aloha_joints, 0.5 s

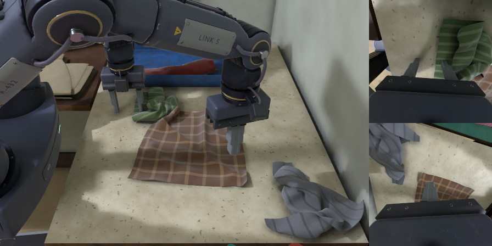R joints -2 49 14 76 -33 65 -74, 564 -135 119, 0 0 -100, -98 -21 0, 0. L joints 16 36 18 131 -72 32 -30, 343 191 16, 5 -1 -100, 99 -12 5, 58. Torso joints 489. Base. Camera 398 -712 611, 9 80 -59, 99 -11 0
[0.273, 0.621, 0.321, 2.289, -1.263, 0.557, -0.523, 0.53, -0.038, 0.848, 0.241, 1.319, -0.583, 1.143, -1.288, 0.00, 0.489, 0.000, 0.000, 0.000]

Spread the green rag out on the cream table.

[0.277, 0.655, 0.347, 2.196, -1.192, 0.599, -0.607, 1.00, -0.038, 0.847, 0.241, 1.319, -0.583, 1.143, -1.288, 0.03, 0.489, 0.000, 0.000, 0.000]
